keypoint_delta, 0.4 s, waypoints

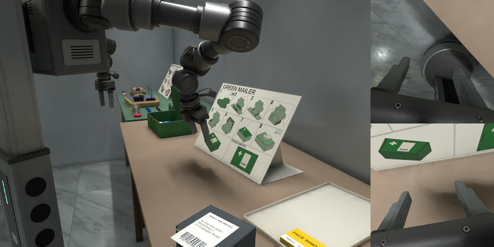R 49 309 988, 25 94 24, 52 7 -85, 70. L -397 267 1382, 1 100 1, 74 0 -68, 70. Base. Camera 1200, -1 26 97, 100 2 0

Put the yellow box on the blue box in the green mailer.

R553500377552504471472501454 L500500500 B500500500
